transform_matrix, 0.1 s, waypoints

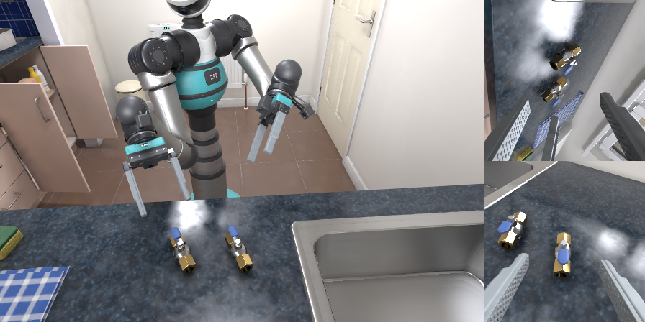R 371 -423 96, 79 -30 -53, -36 -93 0, 80. L 444 -204 136, 27 -82 -50, 69 -19 70, 80. Camera 774 -629 523, -53 59 -61, 75 66 -2
right matrix: 0.496 -0.357 0.792 0.371 -0.187 -0.934 -0.304 -0.423 0.848 0.003 -0.530 0.096; gripper: 0.080
left matrix: 0.672 0.688 0.274 0.444 0.534 -0.194 -0.823 -0.204 -0.512 0.700 -0.498 0.136; gripper: 0.080

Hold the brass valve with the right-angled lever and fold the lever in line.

right matrix: 0.497 -0.352 0.793 0.368 -0.184 -0.936 -0.300 -0.422 0.848 0.003 -0.530 0.127
left matrix: 0.676 0.684 0.274 0.444 0.528 -0.191 -0.827 -0.204 -0.514 0.704 -0.491 0.136
